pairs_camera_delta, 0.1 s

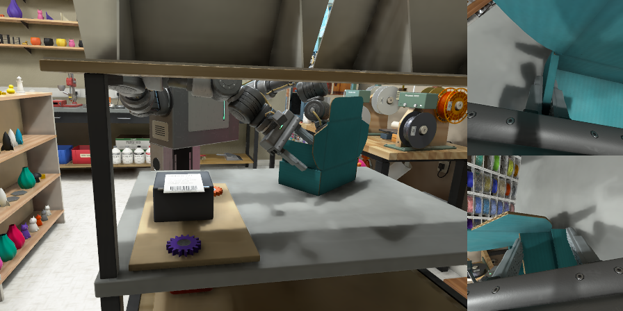R 195 0 798, 78 62 10, -55 75 -35, 65. L 356 41 984, 36 91 -18, -72 16 -67, 9. Base. Camera 289, 3 -97 -23

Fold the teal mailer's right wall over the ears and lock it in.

R: position x=+18 y=+50 z=+30 rotation rx=-2.3 ry=-1.1 rz=+4.4 grip=-6 | L: position x=-5 y=+3 z=-8 rotation rx=-1.1 ry=+0.7 rz=+0.0 grip=-9 | base forward=+0 left=+0 turn_left=+0.1
